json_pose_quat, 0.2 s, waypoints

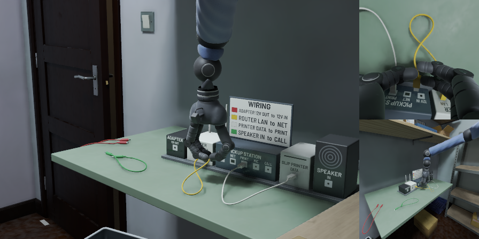R 755 -277 68, 5 1 -100, -32 95 -1, 0, tips 0 -14 158, 15 5 159, -15 13 160. Base. Camera -68 -1240 474, 58 78 -22, 80 -60 0
{"arm": {"position": [0.755, -0.277, 0.068], "rotation": [0.024, -0.162, 0.987, 0.000], "gripper": 0.000, "thumb": [0.000, -0.014, 0.158], "index": [0.015, 0.005, 0.159], "middle": [-0.015, 0.013, 0.160]}, "base": [0.000, 0.000, 0.000]}

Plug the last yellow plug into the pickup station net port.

{"arm": {"position": [0.788, -0.286, 0.042], "rotation": [0.031, -0.117, 0.992, -0.044], "thumb": [0.000, -0.008, 0.155], "index": [0.015, 0.001, 0.157], "middle": [-0.015, 0.006, 0.157]}, "base": [0.000, 0.000, -0.001]}
